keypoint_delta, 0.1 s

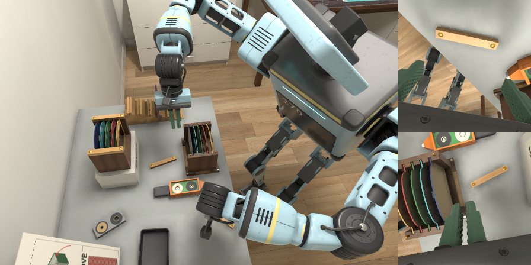R -70 687 537, 5 95 -30, -99 1 -15, 8. L 89 777 287, 22 93 29, -78 0 62, 110. Base. Camera 860, 1 81 59, 100 -1 0

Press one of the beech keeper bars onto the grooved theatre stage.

R467490523503499501494499500 L491521487503497505508495511 B500500500
